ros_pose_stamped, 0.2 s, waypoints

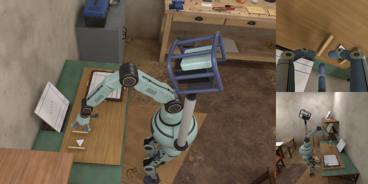R 581 84 89, 27 3 -96, 6 100 5, 37, tips 0 -27 133, 23 13 132, -23 13 133. Base. Camera 239 896 1443, -2 -65 -76, -100 -4 6
pose: {position: {x: 0.5807, y: 0.0840, z: 0.0892}, orientation: {x: 0.034, y: 0.990, z: 0.021, w: 0.135}}
gripper: {position: 0.0374}
thumb: {thumb_x: 0.0000, thumb_y: -0.0269, thumb_z: 0.1330}
index: {index_x: 0.0229, index_y: 0.0134, index_z: 0.1324}
middle: {middle_x: -0.0232, middle_y: 0.0131, middle_z: 0.1327}
base: {forward: 0.0000, left: 0.0000, turn_left: 0.000}

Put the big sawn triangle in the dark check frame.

pose: {position: {x: 0.5814, y: 0.1330, z: 0.0788}, orientation: {x: -0.018, y: 0.998, z: 0.013, w: 0.056}}
gripper: {position: 0.0373}
thumb: {thumb_x: 0.0000, thumb_y: -0.0277, thumb_z: 0.1330}
index: {index_x: 0.0228, index_y: 0.0132, index_z: 0.1324}
middle: {middle_x: -0.0236, middle_y: 0.0134, middle_z: 0.1327}
base: {forward: 0.0000, left: -0.0001, turn_left: 0.000}
